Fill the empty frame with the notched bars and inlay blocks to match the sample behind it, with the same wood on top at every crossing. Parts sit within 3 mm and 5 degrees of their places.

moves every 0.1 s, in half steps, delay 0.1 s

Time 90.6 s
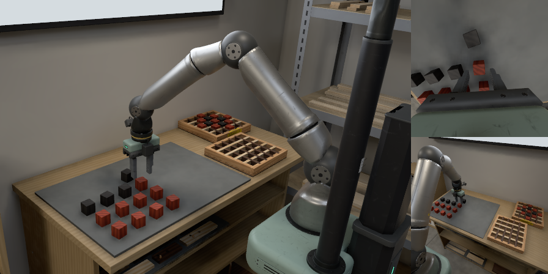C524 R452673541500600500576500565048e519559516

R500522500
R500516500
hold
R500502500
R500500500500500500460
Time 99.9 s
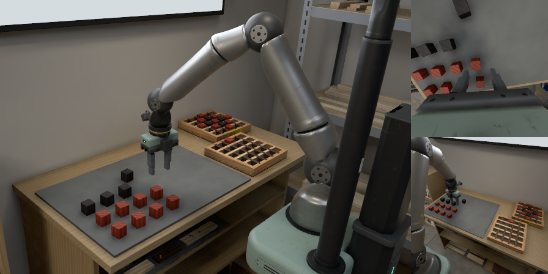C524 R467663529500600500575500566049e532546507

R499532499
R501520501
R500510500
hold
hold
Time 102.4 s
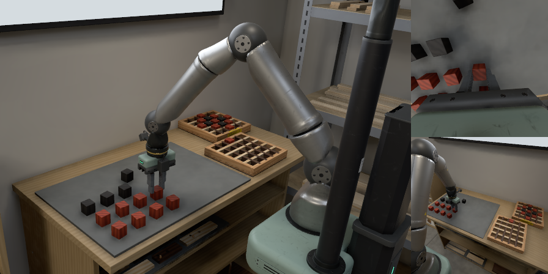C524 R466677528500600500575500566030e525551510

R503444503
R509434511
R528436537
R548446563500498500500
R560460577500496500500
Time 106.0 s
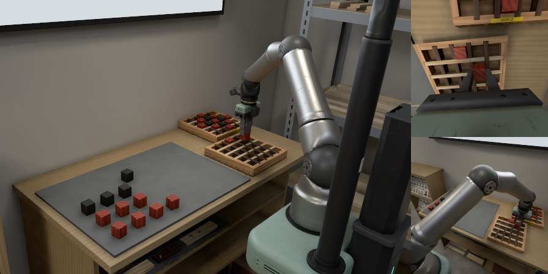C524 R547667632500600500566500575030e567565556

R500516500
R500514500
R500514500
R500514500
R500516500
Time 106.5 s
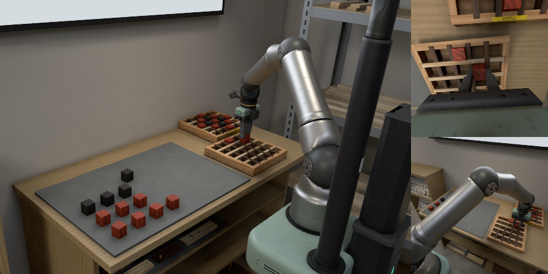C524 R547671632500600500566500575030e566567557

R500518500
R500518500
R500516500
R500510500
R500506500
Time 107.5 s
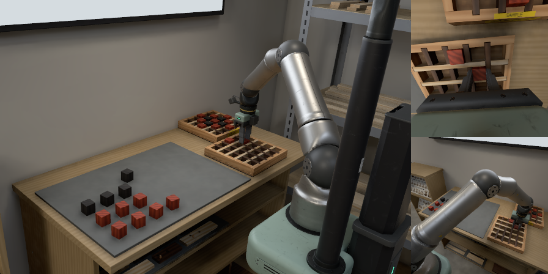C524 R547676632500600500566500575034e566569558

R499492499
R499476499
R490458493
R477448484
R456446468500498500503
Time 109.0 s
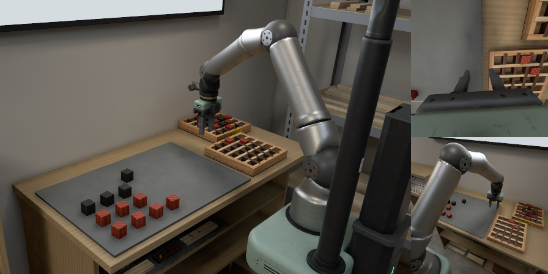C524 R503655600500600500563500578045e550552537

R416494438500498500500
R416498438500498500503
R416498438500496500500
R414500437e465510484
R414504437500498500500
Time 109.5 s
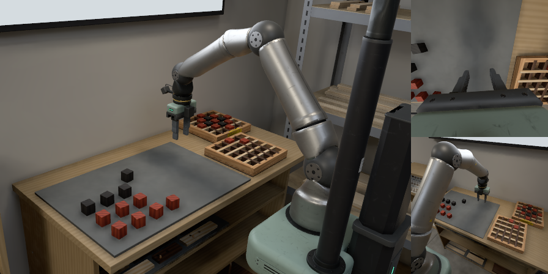C524 R479654583500600500561500579048e540553530

R414506440
R416506438500498500500
R416508438500496500500
R416512438
R420518442500498503500
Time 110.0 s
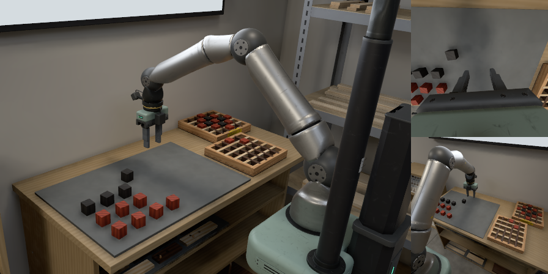C524 R454656564501600500559500581048e525559524

R429520448500498503500
R439524457500498500500
R453532468500498500500
R472538480
R488536492
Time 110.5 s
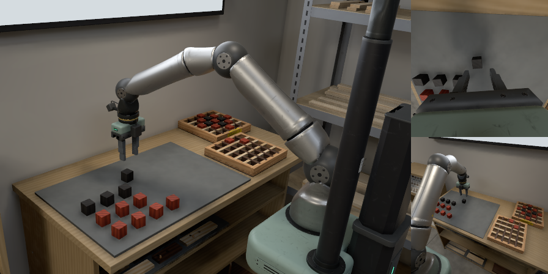C524 R439663554500600500558500582048e516566521

R497530497
R500522500
R500512500
hold
hold
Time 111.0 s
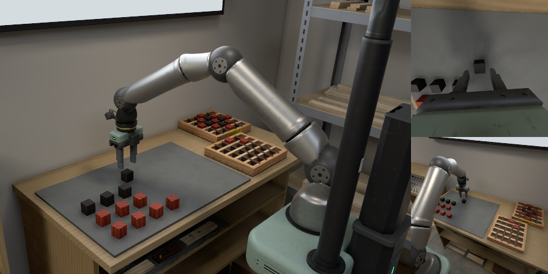C524 R439669553500600500558500582048e513570522

hold
hold
R500514500
R499528501
R499532501
R500528500
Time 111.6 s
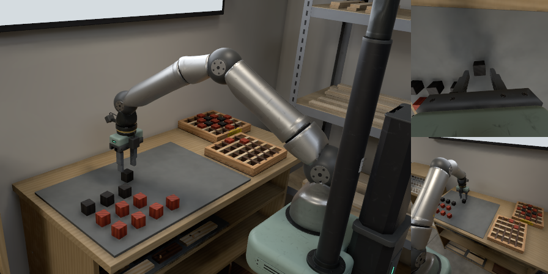C524 R438673554500600500558500582048e512572522

R500522500
R500514500
R500506500
hold
hold
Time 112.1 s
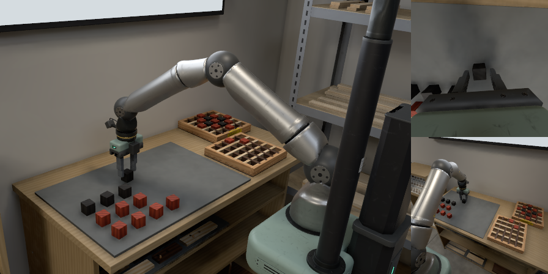C524 R438677554500600500558500582048e511573523

R500500500500500500460
R500500500500500500460
R500500500500500500470
hold
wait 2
R500484500
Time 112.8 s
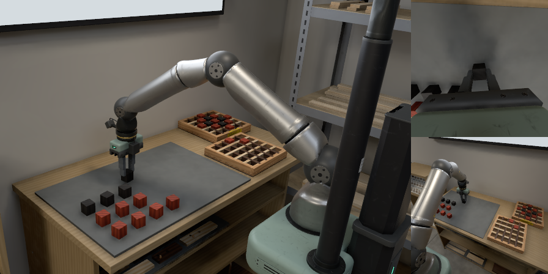C524 R438677554500600500558500582030e511573523

R501462501
R504440504
R513430509
R538434527500502500500
R567446546500504500500
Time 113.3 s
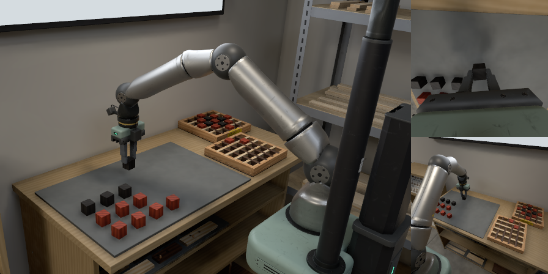C524 R442662556500600500558500581030e517565522

R583460558
R586470560499502499500
R587478562499504499500
R589482560
R589486560501502499500
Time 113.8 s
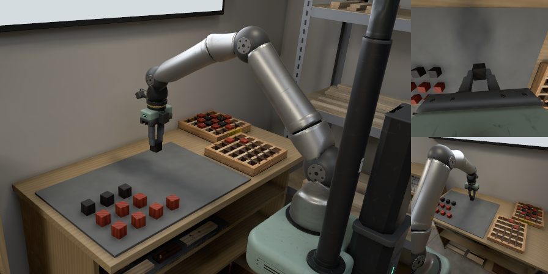C524 R466654573500600500560501580030e532555526

R590490562501502499500
R589492563500504500500
R589494563
R590496562500502500500
R590498562
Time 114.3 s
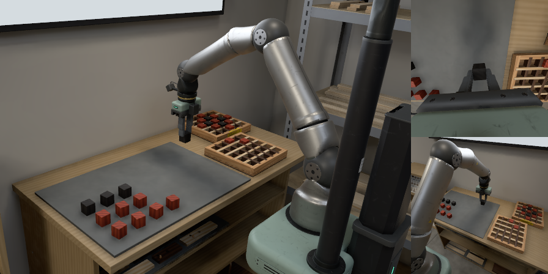C524 R488652588500600500562500578030e542551530

R592500563500504497500
R589502563
R589504563500502500500
R590506562501502501500
R590510562500504500500
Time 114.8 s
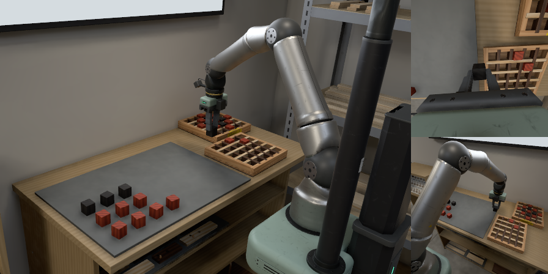C524 R516653607500600500564500577030e555551538

R587514562
R580518558500502500500
R573522551
R560530542501502499500
R544536529
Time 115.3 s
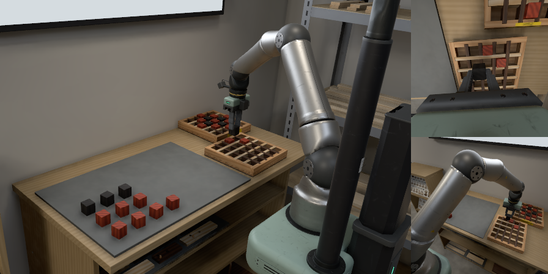C524 R536658622500600500566500575030e562556547

R523538516500502500500
R507536504
R500528500
R500518500
R500508500
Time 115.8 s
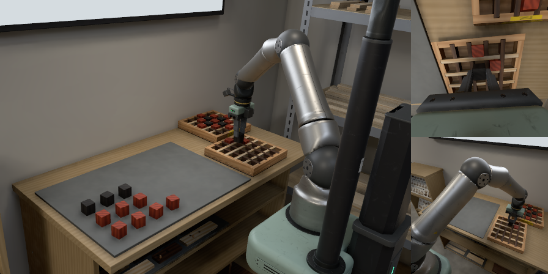C524 R540666624500600500566500575030e563560550

hold
hold
hold
R500506500
R500514500
R500516500
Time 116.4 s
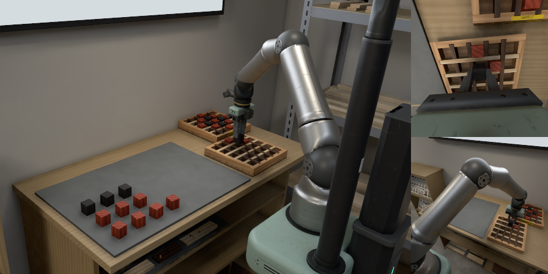C524 R539668624500600500566500575030e563561551

R500514500
R500514500
R500514500
R500516500
R500518500
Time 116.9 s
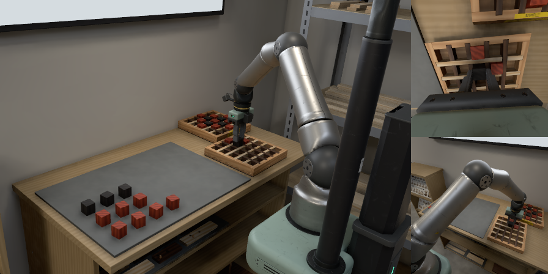C524 R539672624500600500566500575030e562563553

R500518500
R500514500
R500510500
R500506500
R500504500
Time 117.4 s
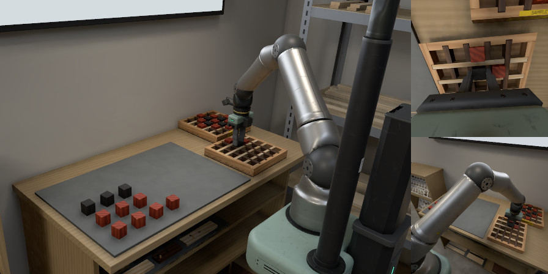C524 R540676624500600500566500575030e562564554

hold
hold
R500500500500500500510
R500500500500500500504
R500498500
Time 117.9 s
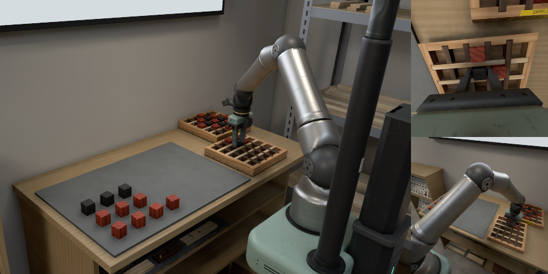C524 R539676624500600500566500575039e562564554

R500482500
R497466497
R491452483500502500500
R480444465500502500503
R468448440500502500500
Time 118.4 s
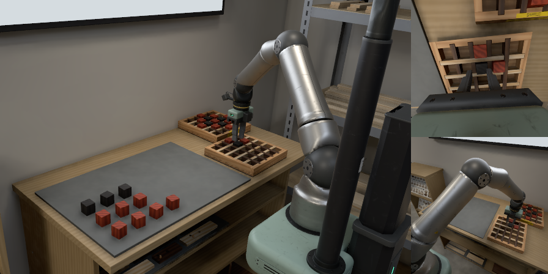C524 R537666620500600500567500574036e562558548

R457456422500502500503
R453466413500504500500e493452439
R451472411
R450478410500502500500
R448482406500504500504
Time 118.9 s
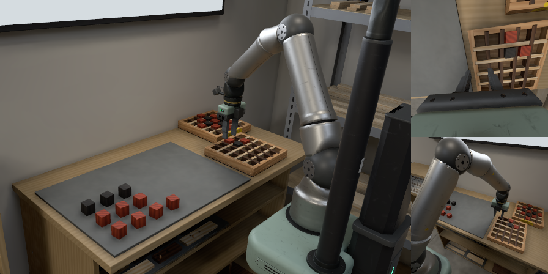C524 R525657597500600501569499572039e559545532

R450486407
R450490407497502500500
R450492407497504500500
R450494407500504500504
R448496406500502500500
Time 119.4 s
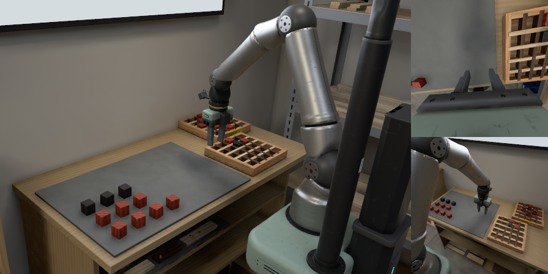C524 R511654571500600501571500570047e556539517

R448498406497502500500
R448500409497504500500
R448502409500504500500
R448504406
R448506406500502500500
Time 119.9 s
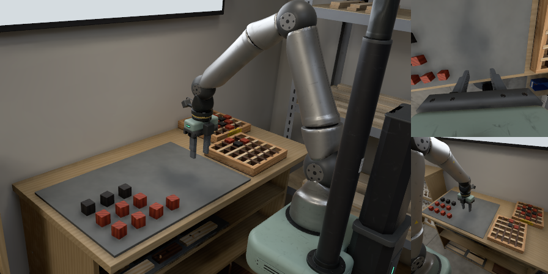C524 R496655545500600500573500568047e553536507

R451510408
R451514411499504501500
R453518416
R459522424500502500500
R469530442500502500500
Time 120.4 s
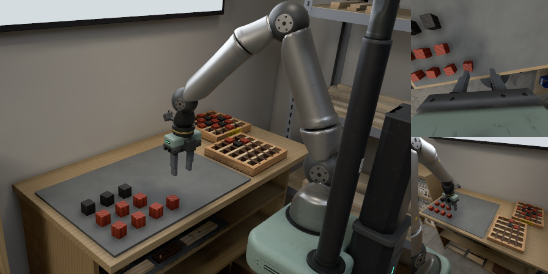C524 R484658523500600500575500566047e547537502

R477536460
R488538478
R495534493
R501526501
R501516501
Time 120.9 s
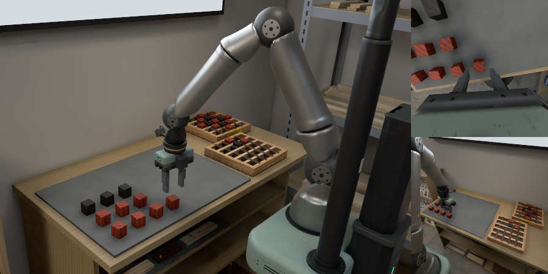C524 R480667516500600500575500566047e539540501

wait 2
R500500500
hold
R500502500
R497514500
R496526502
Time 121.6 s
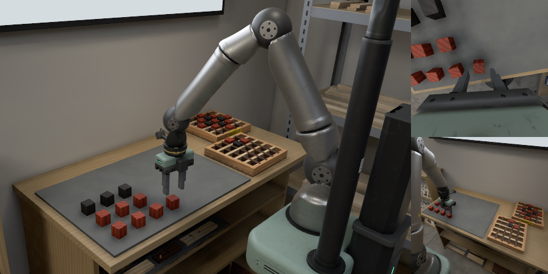C524 R480670516500600500575500566047e536542502

R496530502
R500528500
R500522500
R500516500
hold
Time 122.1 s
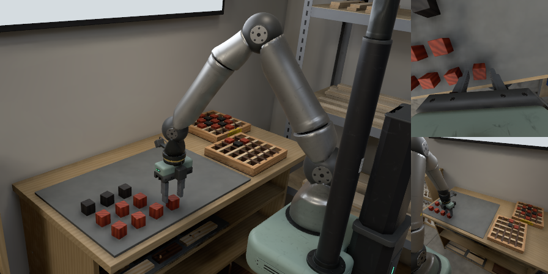C524 R480677516500600500575500566047e532545504

hold
R500500500500502500460
R500500500500502500460
R500500500500500500470
hold
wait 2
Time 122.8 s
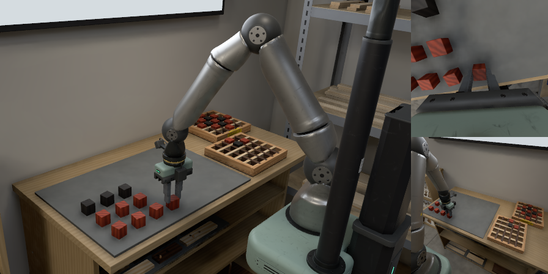C524 R480677516500600500576500565030e532545504

R500482500
R501460501
R503440506
R508430515500498500500
R523434543
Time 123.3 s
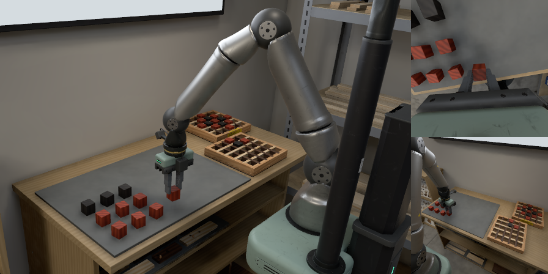C524 R481665518500600500575500566030e540540502

R538446571499498499500
R546460589499496499500
R549470594500496500500
R550478596501496499500
R549484597501496499500
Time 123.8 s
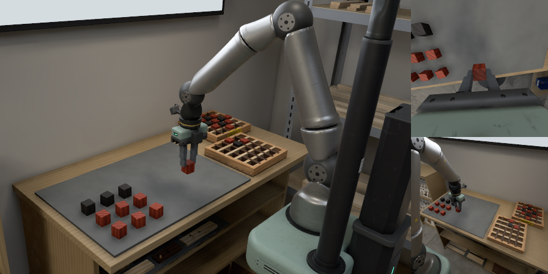C524 R492655538500600500574500568030e550536504

R551488599
R552490597500498500500
R552492597500496500500
R551496599500496500500
R551500599500496500500
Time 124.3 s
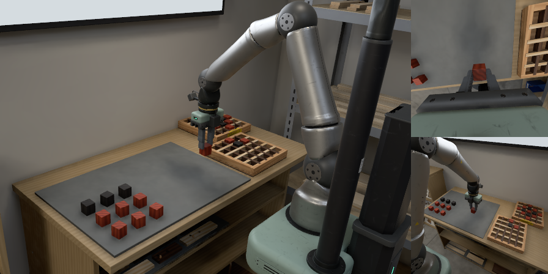C524 R506652565500600500571500570030e555537513

R551502599e515516549
R551504599503496500500e516520553
R552506597
R550508596500496500500
R550512596
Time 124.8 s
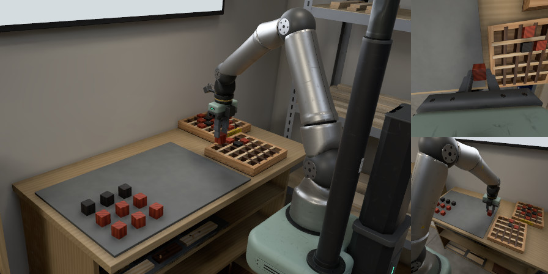C524 R521653595500600500568500573030e559544530

R547518590500498500500
R540524581503498500500
R532530565503496500500
R526536549
R515540525
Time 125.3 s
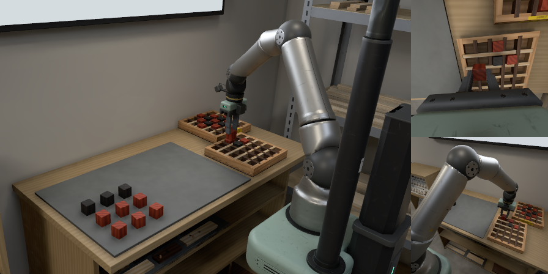C524 R531660615500600500566500575030e561554544

R505538507
R499528499
R499518499
hold
hold
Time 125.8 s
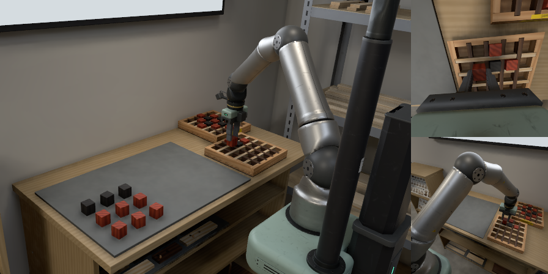C524 R532667615500600500566500575030e560557546

hold
R500506500
R499514501
R499516501
R500514500
R501512499
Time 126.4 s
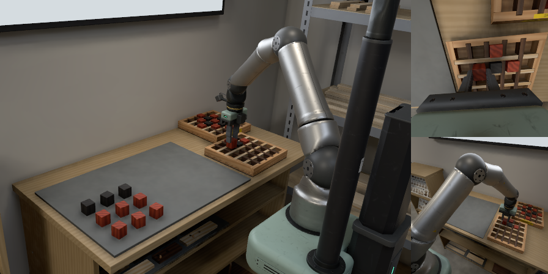C524 R532670616500600500566500575030e560558548

R500514500
R500516500
R500518500
R500518500
R500516500
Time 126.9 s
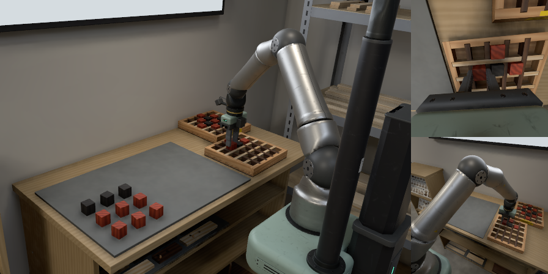C524 R532674615500600500566500575030e559560549

R500512500
R500506500
hold
hold
R500500500500500500510
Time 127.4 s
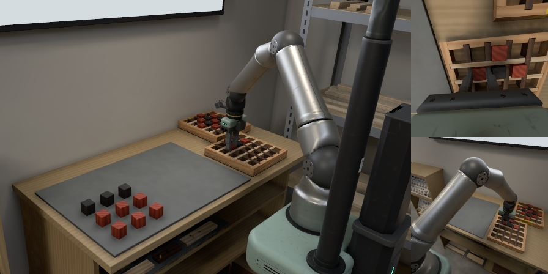C524 R532676615500600500566500575030e559561550

R500500500500500500504
R500498500
R500482500
R497464497
R488450483
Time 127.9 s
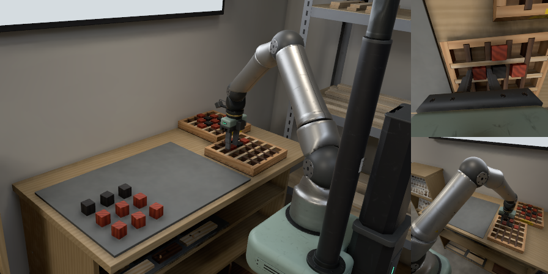C524 R532675615500600500566500575034e559560549

R475446466500500500503
R458448445
R443456429
R437466420
R437474418497500500505
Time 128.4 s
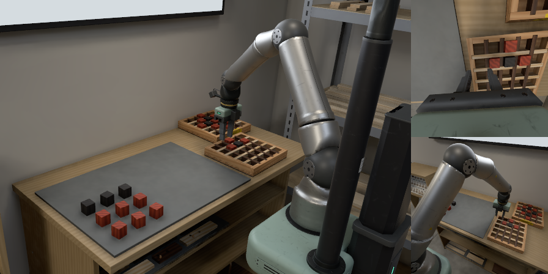C524 R521660602500600501566499575037e556549535

R436480416
R434484415
R434486415
R434488415500500500504
R433492413
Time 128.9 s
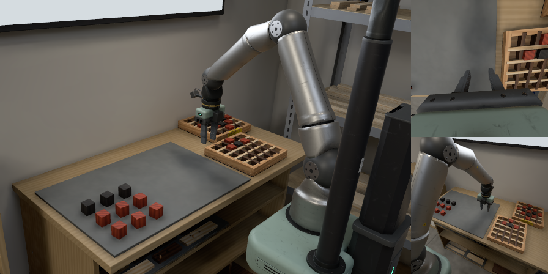C524 R504655579500600500566500575046e551543522

R433494413
R434496415
R435496418
R434500415
R433504413500500500503
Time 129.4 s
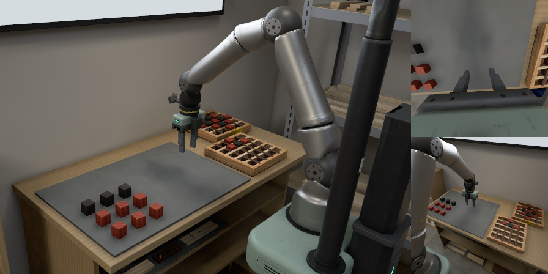C524 R485654555500600500567500575046e544541513

R434506415
R434506415
R434508415
R436514416
R439518422
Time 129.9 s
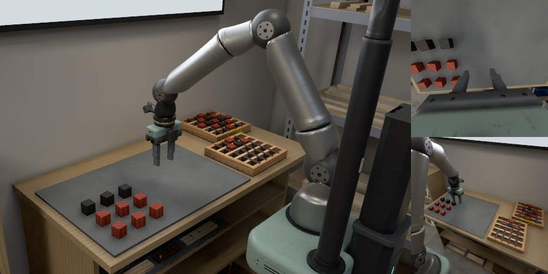C524 R467656531500600500567500575049e534544506

R445522430
R457528444
R469536460
R484538479
R495536493
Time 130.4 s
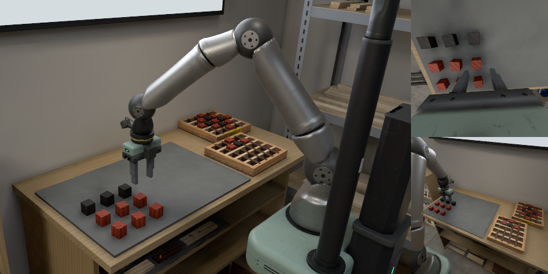C524 R455664516500600500567500575049e524550503

R500526500
R501516501
R501508501
hold
hold
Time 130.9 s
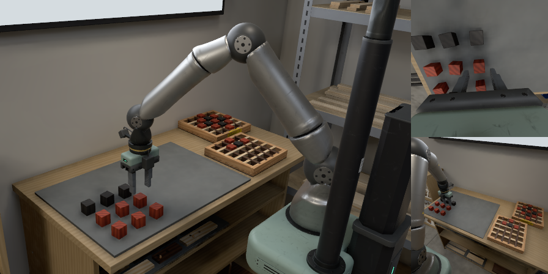C524 R455669516500600500567500575049e523551503

R500500500
R500502500
R497514500500502500500
R496526502
R499530501
R500528500
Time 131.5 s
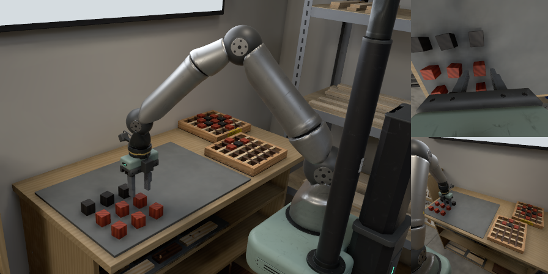C524 R455673516500600500567500574049e521553504

R500522500
R500514500
R500506500
hold
hold
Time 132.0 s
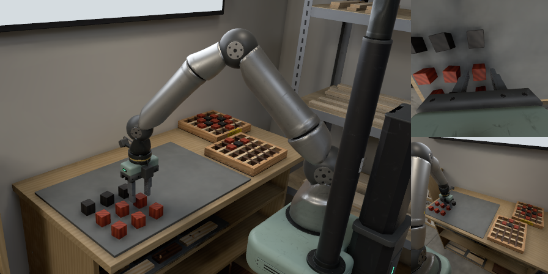C524 R455677516500600500567500574049e518555504

R500500500500500500460
R500500500500500500460
R500500500500500500460
R500500500500500500490
R500500500500500500490
R500500500500500500490
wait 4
R500482500
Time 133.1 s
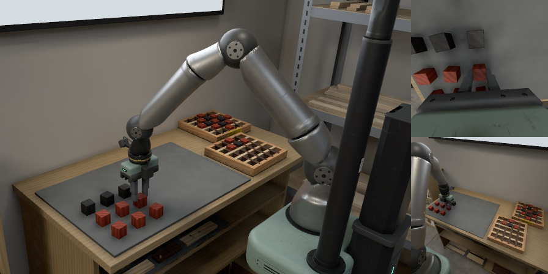C524 R455677516500600500567500574030e518555504

R501462501
R504442504
R512434514
R534438537
R556450560
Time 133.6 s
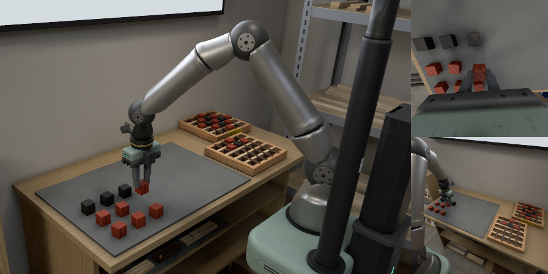C524 R457664518499600501567500574030e525550503

R568462574
R570472578
R571480579
R574484579
R574486579
